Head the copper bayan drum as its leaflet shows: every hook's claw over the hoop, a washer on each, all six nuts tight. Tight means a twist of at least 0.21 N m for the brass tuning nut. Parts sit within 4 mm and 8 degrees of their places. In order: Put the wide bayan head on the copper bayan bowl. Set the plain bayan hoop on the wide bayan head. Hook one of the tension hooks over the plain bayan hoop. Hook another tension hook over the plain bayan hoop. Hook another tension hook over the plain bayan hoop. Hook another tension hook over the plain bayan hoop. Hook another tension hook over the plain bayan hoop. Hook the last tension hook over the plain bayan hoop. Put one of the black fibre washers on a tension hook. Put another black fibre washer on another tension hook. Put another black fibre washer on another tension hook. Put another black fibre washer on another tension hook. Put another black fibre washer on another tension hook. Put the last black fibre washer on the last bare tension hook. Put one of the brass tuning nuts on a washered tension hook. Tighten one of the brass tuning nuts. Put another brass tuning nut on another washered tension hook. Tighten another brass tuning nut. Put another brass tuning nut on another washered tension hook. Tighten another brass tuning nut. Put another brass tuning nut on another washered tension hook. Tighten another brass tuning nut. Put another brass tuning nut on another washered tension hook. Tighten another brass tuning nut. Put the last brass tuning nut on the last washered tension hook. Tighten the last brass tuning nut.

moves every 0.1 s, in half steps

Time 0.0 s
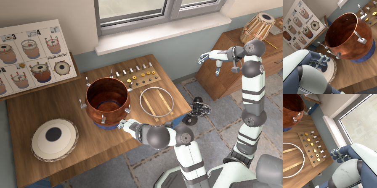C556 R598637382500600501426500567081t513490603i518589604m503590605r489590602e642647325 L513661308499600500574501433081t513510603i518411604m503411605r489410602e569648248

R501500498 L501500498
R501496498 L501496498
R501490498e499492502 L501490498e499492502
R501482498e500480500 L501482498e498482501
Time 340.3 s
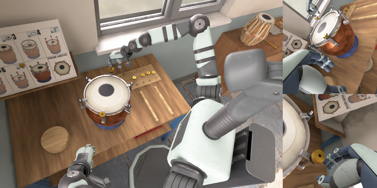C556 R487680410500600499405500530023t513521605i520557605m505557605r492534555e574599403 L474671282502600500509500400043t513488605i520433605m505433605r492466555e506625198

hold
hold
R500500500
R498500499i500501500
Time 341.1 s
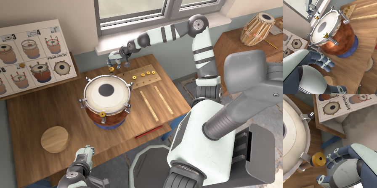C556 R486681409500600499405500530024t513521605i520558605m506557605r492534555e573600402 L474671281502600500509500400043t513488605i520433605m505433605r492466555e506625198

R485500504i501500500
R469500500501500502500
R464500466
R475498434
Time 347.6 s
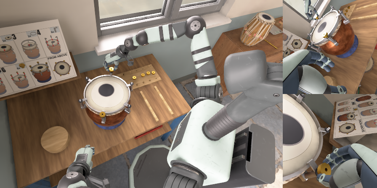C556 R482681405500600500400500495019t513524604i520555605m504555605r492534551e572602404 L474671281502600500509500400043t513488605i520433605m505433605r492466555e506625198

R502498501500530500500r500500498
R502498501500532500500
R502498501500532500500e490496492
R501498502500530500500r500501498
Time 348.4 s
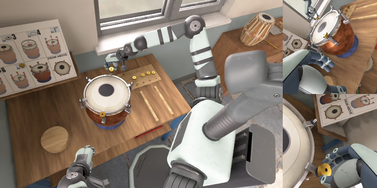C556 R482681404500600500406500533018t509524604i521554605m504555604r492535548e568599400 L474671281502600500509500400043t513488605i520433605m505433605r492466555e506625198

R503498503501518502500
R503498503501518502500
R503498503500518500500t510529487i496486495
R501498504500516500500
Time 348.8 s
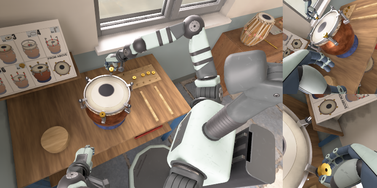C556 R482681404499600500410499545018t509524604i521554605m504555604r492536547e566598398 L474671281502600500509500400043t513488605i520433605m505433605r492466555e506625198

R502498506500512500500
R503498505500508500500
R503498505500508500500
R503498505500508500500t511529487
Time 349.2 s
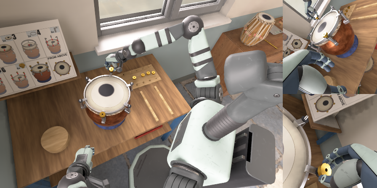C556 R482681404499600500414500550018t510524604i521555605m504555604r492536547e565598397 L474671281502600501509500400043t513488605i520433605m505433605r492466555e506625198

R503498505500508500500
hold
R503498505502506499500
R503498505502508499500
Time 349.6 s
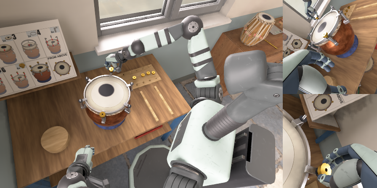C556 R482681404500600500415500553018t512524604i521555605m504555604r492536547e564598396 L474671281502600500509500400043t513488605i520433605m505433605r492466555e506625198

R502498506500508500500
R503498505500508500500
R503498505500508500500
R503498505500506500500
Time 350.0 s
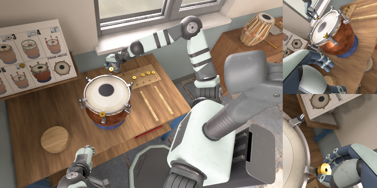C556 R482681404500600500418500557018t512524604i521555605m504555604r492536547e563597395 L474671281502600501509500400043t513488605i520433605m505433605r492466555e506625198

R503498505500506500500
R503498505500508500500
R503498505500508500500
R503500505501508502500i496484494
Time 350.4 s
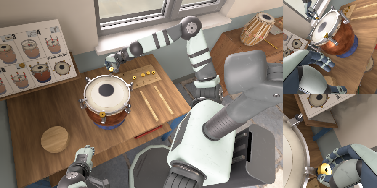C556 R482681404500600500420500560018t512524604i521555605m504555604r492536547e562597394 L474671281502600500509500400043t513488605i520433605m505433605r492466555e506625198

R503500505501508502500
R503498505500508500500
R503498505499512498500
R504500507500516500500
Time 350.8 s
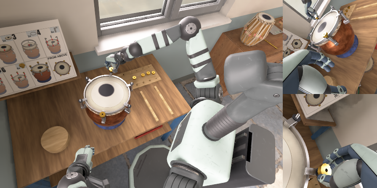C556 R482681404500600500424500565018t512524604i520555605m503555604r492536547e561597393 L474671281502600501509500400043t513488605i520433605m505433605r492466555e506625198

R504500507500518500500
R505500505500518500500
R502498501500518500500i499484495m501490496
R501498502500518500500
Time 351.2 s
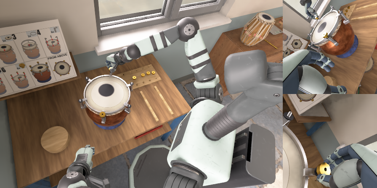C556 R482681405500600500432500573018t513524604i519555605m504553604r492536547e559597390 L474671281502600500509500400043t513488605i520433605m505433605r492466555e506625198

R501498502500518500500
R501500502500516500500
R501500502500512500500
R501500502500510500500
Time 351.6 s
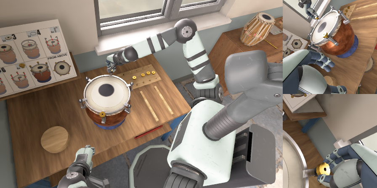C556 R482681405500600500440500580018t512524604i520555605m505553604r492536547e556597388 L474671281502600501509500400043t513488605i520433605m505433605r492466555e506625198

R501500502500508500500
R501500502500506500500
R501500502500506500500
R501500502500506500500
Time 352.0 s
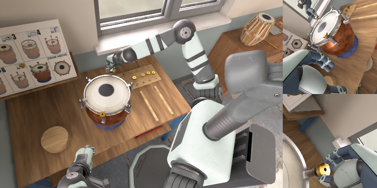C556 R482681405500600500444499583018t511524604i520555605m505553604r492536547e555597387 L474671281502600500509500400043t513488605i520433605m505433605r492466555e506625198

Rt511530487i497484494
hold
hold
R502500501498508501500
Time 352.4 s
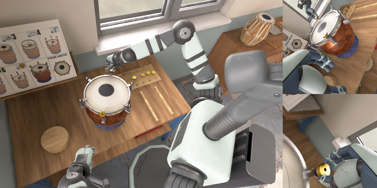C556 R482681405500600500446499584018t511524604i520555605m505553604r492536547e554597386 L474671281502600500509500400043t513488605i520433605m505433605r492466555e506625198

R502500501498514501500
R501500502500514500500
R501500502500514500500
R501500502500516500500t513530486
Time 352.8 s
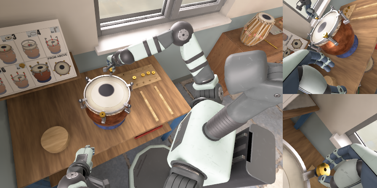C556 R482681405500600500454500589018t510524604i520554605m505553604r492536547e552598384 L474671281502600500509500400043t513488605i520433605m505433605r492466555e506625198

R502500501500516500500
R502500501500512500500
R501500502500508500500
R501500502498506501500
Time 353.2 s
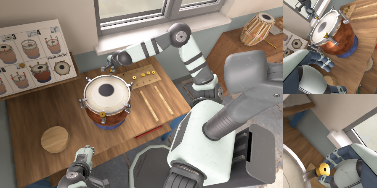C556 R482681405500600501461499592018t510524604i520554605m505553604r492536547e550598383 L474671281502600500509500400043t513488605i520433605m505433605r492466555e506625198

R501500502498506501500
R501500502500506500500t515531486
R501500502500506500500
R501500502500506500500
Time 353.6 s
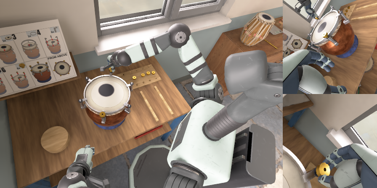C556 R482681405500600500463500593018t510524604i520554605m505553604r492536547e550598382 L474671281502600501509500400043t513488605i520433605m505433605r492466555e506625198

R502500501500498500500
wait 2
Rt515531485i497483493
hold
Rt509517495i498491497m500495498
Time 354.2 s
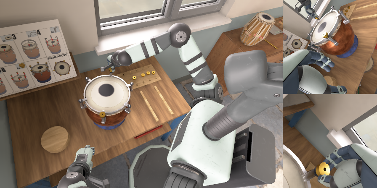C556 R483681405500600501462499592018t511523604i520555605m505553604r492536547e550598382 L474671281502600500509500400043t513488605i520433605m505433605r492466555e506625198

Rt499500500i501500500m500499500
Rt500499500m500501500
Ri500501500
R502500499t502500500m500501500
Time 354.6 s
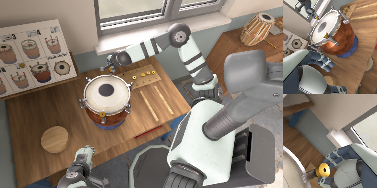C556 R482681405500600500462499593022t509521604i520556605m505554605r492536547e550598382 L474671281502600500509500400043t513488605i520433605m505433605r492466555e506625198

Rt502500500i499502500m500502500
Rt502496500i500505500m500506500
Rt503492500i500508500m500509500r500499504
Rt504492500
Rt502496500i500503500r500499505
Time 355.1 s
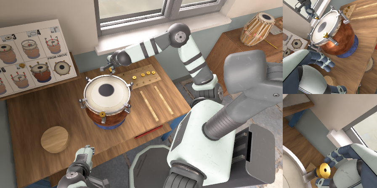C556 R482681405500600500462500593036t512514604i520563605m505562605r492535550e550598382 L474671281502600500509500400043t513488605i520433605m505433605r492466555e506625198

Rt501500500r500499504
Rt500502500r500499504
R504488501t500501500i500501500m500501500
R504470501
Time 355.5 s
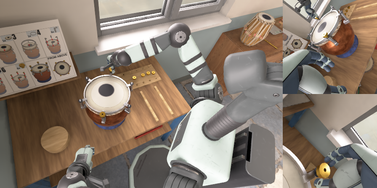C556 R482680405500600500462500593037t513514604i520564605m505564605r492534555e550598382 L474671281502600500509500400043t513488605i520433605m505433605r492466555e506625198

R516458512500496500500
R533454533500488500500
R555474554500478500500
R572510570500468500500
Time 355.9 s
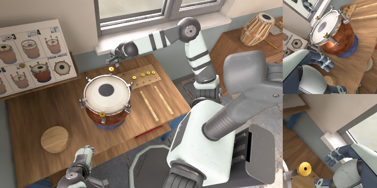C556 R488672411500600501454499589038t513514604i520565605m505565605r492534555e561593387 L474671281502600501509500400043t513488605i520433605m505433605r492466555e506625198

R573550574498462501500
R565580568498462501500
R559596559500462500500
R555604554500462500500
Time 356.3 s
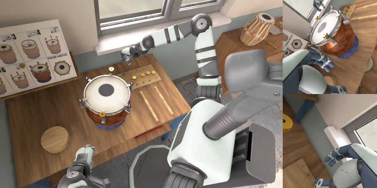C556 R503688426500600500431500573038t513514604i520565605m505565605r492534555e578600405 L474671282502600500509500400043t513488605i520433605m505433605r492466555e506625198

R552606550501464502500e559578567
R552606550501464502500e554582558
R552604550500466500500e543578545
R549602547500466500500
